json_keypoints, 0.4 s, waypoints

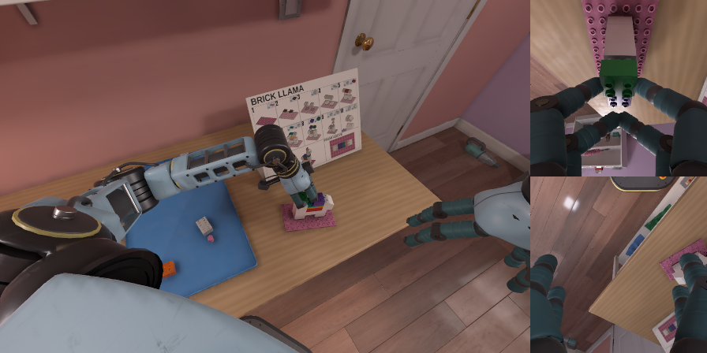R 361 -160 320, 0 0 -100, 0 100 0, 112, tips 19 -66 131, 19 66 131, -19 66 131, -19 -66 131. L 476 98 128, 27 -38 -88, 81 58 0, 25, tips 19 20 130, 19 -20 131, -19 -5 126, -19 5 126. Base. Camera 120 36 644, 54 30 -79, 48 -88 0
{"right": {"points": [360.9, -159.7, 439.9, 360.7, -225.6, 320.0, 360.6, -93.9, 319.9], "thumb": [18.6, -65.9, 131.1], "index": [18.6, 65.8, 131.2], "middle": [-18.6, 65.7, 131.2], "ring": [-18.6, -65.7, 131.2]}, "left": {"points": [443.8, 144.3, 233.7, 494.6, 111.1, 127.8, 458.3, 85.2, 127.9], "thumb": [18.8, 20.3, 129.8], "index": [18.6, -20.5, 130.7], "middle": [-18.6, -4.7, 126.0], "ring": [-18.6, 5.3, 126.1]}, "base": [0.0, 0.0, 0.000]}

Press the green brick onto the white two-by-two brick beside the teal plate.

{"right": {"points": [360.9, -159.8, 439.9, 360.9, -225.8, 319.9, 360.7, -94.1, 319.8], "index": [18.6, 65.7, 131.2]}, "left": {"points": [445.5, 141.4, 227.9, 490.6, 104.7, 121.9, 466.1, 87.4, 121.7], "thumb": [18.8, -5.5, 118.4], "index": [18.6, 19.5, 107.6], "middle": [-18.6, 18.4, 110.5], "ring": [-18.6, -16.7, 111.3]}, "base": [0.0, 0.2, 0.000]}
